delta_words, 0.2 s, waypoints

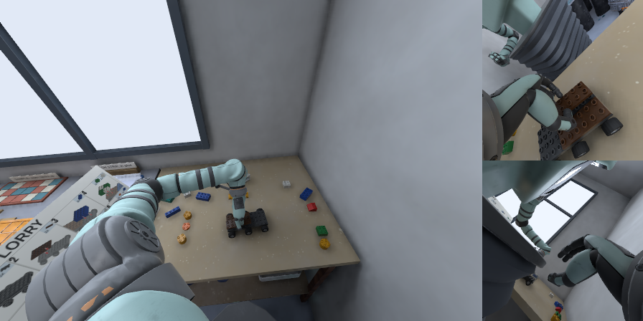R 183 467 -29, -44 50 74, -25 -87 43, 35, tips 13 16 104, 18 63 106, 4 64 105. L -39 570 331, 0 100 0, -16 0 99, 16, tips 14 -19 90, 14 -59 91, 5 -38 54. Base. Head 40 35. Camera 623, -3 63 78, 100 5 0

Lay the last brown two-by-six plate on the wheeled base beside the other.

R right 0 close 1t500500500i500500500 L down 3 cw 1 tipleft 2 close 15t500497499i501504498m500501501 B500500500
